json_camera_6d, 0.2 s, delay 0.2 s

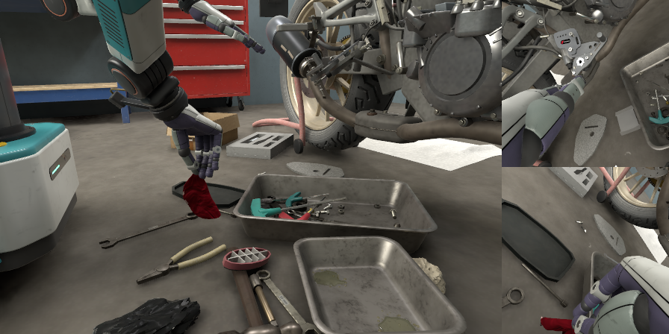R -103 8 606, 9 97 24, 54 -25 80, 0, tips 17 50 121, 21 59 122, 5 48 123, -13 48 120, -28 50 106. L -72 -260 757, 3 95 30, -100 5 -7, 27, tips 55 -104 74, 27 -141 91, 5 -150 97, -17 -141 93, -40 -120 81. Camera 320, -2 -95 -30
{"right": {"position": [-0.103, 0.008, 0.606], "rotation": [-0.836, -0.059, 0.546, 0.542, -0.246, 0.803], "gripper": 0.000, "thumb": [0.017, 0.050, 0.121], "index": [0.021, 0.059, 0.122], "middle": [0.005, 0.048, 0.123], "ring": [-0.013, 0.048, 0.120], "little": [-0.028, 0.050, 0.106]}, "left": {"position": [-0.072, -0.260, 0.757], "rotation": [0.081, 0.301, -0.950, -0.996, 0.049, -0.069], "gripper": 0.027, "thumb": [0.055, -0.104, 0.074], "index": [0.027, -0.141, 0.091], "middle": [0.005, -0.150, 0.097], "ring": [-0.017, -0.141, 0.093], "little": [-0.040, -0.120, 0.081]}}

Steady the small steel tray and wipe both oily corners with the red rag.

{"right": {"position": [-0.103, 0.008, 0.606], "rotation": [-0.836, -0.059, 0.546, 0.542, -0.246, 0.804], "gripper": 0.000, "thumb": [0.017, 0.065, 0.112], "index": [0.021, 0.053, 0.121], "middle": [0.005, 0.042, 0.120], "ring": [-0.013, 0.048, 0.120], "little": [-0.028, 0.050, 0.107]}, "left": {"position": [-0.072, -0.260, 0.757], "rotation": [0.081, 0.301, -0.950, -0.996, 0.049, -0.069], "gripper": 0.027, "thumb": [0.055, -0.104, 0.074], "index": [0.027, -0.141, 0.091], "middle": [0.005, -0.150, 0.097], "ring": [-0.017, -0.141, 0.093], "little": [-0.040, -0.120, 0.081]}}
